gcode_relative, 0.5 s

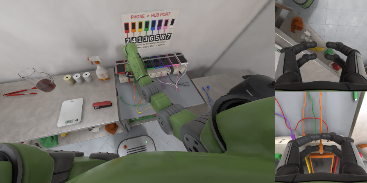R 632 -78 125, 0 0 -100, 0 100 0, 0, tips 18 -7 130, 18 6 130, -18 12 130, -18 -12 130. L 175 555 103, 0 0 -100, -71 71 0, 21, tips 18 18 131, 18 -18 130, -18 -19 130, -18 19 131. Base. Camera 100 -13 735, 52 -11 -85, -20 -98 0

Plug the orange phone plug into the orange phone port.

T1 G91 G1 X6.7 Y-0.2 Z-1.0
T2 G91 G1 X-0.3 Y-0.1 Z0.1 A0.0 B0.0 C0.0 S20.4
